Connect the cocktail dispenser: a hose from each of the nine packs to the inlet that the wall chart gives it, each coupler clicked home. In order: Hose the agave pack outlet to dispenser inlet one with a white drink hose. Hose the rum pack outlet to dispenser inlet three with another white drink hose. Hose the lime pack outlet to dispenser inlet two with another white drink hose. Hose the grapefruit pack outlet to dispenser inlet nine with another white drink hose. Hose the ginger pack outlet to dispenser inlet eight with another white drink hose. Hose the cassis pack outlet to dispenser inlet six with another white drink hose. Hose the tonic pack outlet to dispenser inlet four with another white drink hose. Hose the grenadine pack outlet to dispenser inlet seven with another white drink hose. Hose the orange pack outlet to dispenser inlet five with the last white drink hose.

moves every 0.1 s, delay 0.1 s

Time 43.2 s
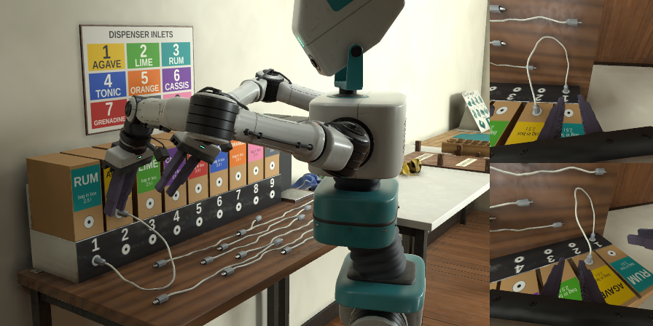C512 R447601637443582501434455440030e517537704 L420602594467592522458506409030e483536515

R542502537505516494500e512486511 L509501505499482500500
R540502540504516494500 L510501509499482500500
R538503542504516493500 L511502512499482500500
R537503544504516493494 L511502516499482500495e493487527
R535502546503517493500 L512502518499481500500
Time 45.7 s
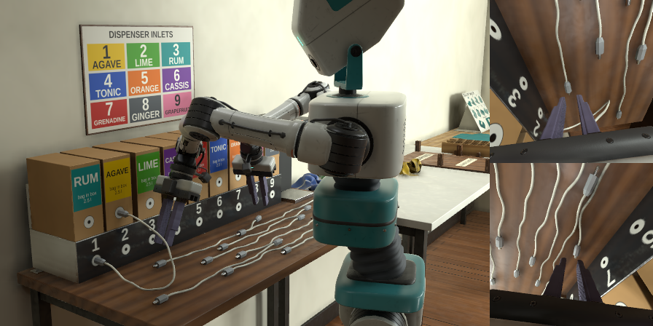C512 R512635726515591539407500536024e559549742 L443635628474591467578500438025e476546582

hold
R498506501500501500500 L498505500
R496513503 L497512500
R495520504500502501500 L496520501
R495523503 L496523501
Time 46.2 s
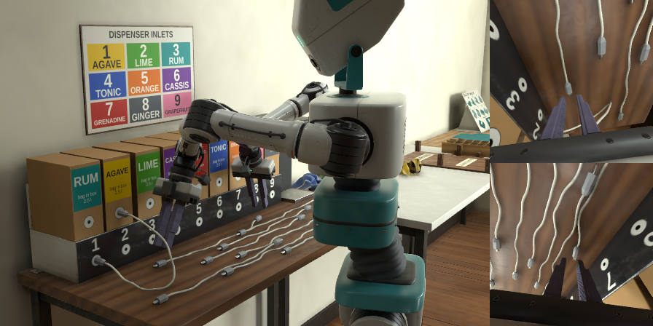C512 R511638727516591539407501538024e557550742 L443638628474591468578500438025e476548583

R497523502500501500500 L498522500500500501500
R498520501 L499519500
R499514501 L499514500
R500508501500500501476 L499509500500500500475
R500504500 L500504500
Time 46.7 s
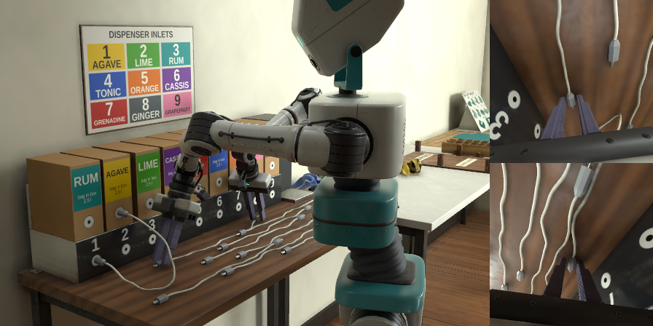C512 R509649728517591539408500539024e553555741 L442649629474591467578500438025e476555585

L500502500
R499501500
hold
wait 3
R500490499 L501490500
R500477498 L502477500e500481496
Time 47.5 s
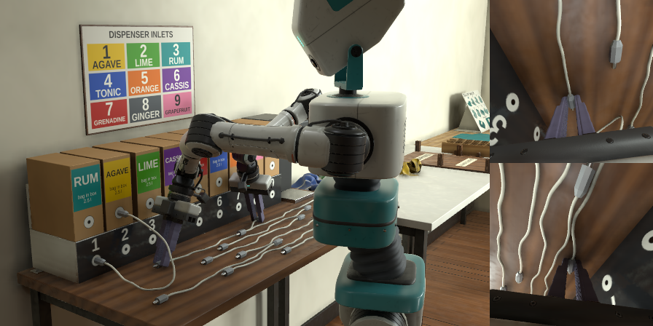C512 R509650728516591539408500539015e553555741 L441650629474591467578500438016e476556585

R501462496 L502461500500501500500
R501452494500499499500 L503452499
R500448492500498499500e507478500 L504448499499502499500
R500449490500497499500 L504449497499504499500
R499450487501495499500 L503450496499506500500
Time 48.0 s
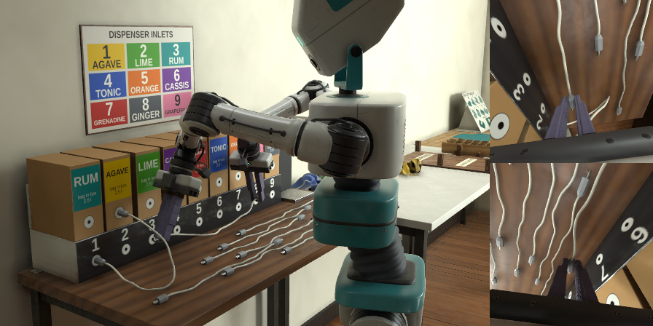C512 R509629725515591538407499537015e558547741 L443629628473591468577500436016e477541581

R498452483500493499500 L502451494499508500500
R496457478500490499500 L502457491499512499500
R494465474500487500500e490475489 L501465489499515499500
R493479472501486500500e488474487 L499479488499516499500
R492492472500485500500e487482488 L498492487499517499500
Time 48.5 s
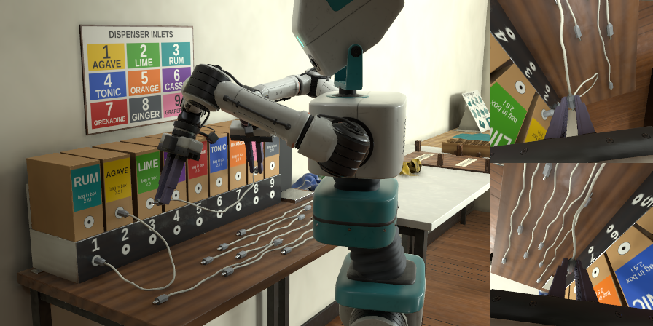C512 R507604715508591541402499521015e556536738 L444604625468591473563499422016e478527570

R490500472500485499500 L497499487499518499500
R489502471499485500500 L496501487499518500500
R487502470499484500500 L495503487499517500500
R485502470500484500500 L494503487498517499500
R483502469500485500500 L493502486498518499500e501498474
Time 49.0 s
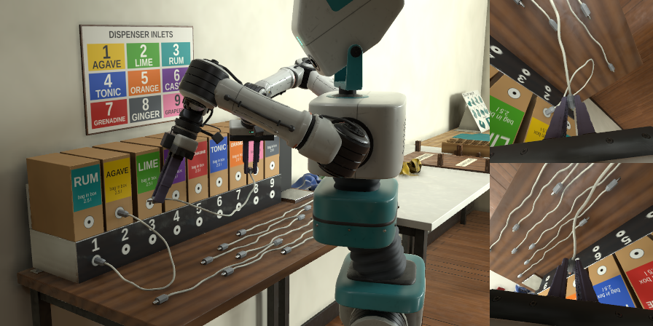C512 R502603699497591542400500492015e547530731 L442603617461591484533498406016e477524556

R481501468499485500500 L492501486499518500500
R479501467499484500500 L491500486499517500500
R476500466500484500500 L490500486499517500500
R474500466500485500500e478495476 L488500486499518500500
R472499465499485501500 L487499486499518500500
